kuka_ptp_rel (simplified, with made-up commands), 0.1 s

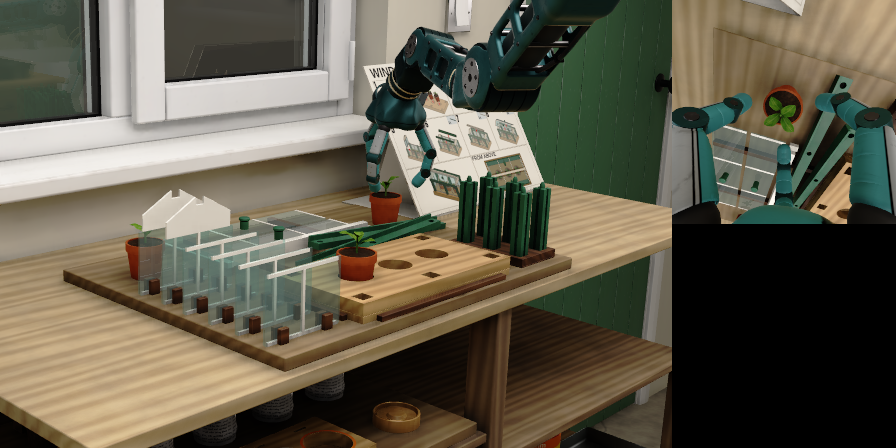R joints 53 46 54 14 -53 161, 479 -490 1003, 10 -9 -99, -78 61 -14, 79, tips 0 -48 153, 41 24 153, -42 24 153. Torso joints 794. Base. Camera -54 1202 1380, 34 -91 -25, -94 -35 3

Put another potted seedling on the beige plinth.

PTP_REL {A1 -0.04, A2 0.53, A3 -3.11, A4 0.54, A5 2.50, A6 -0.82}
GRIP(79.9)
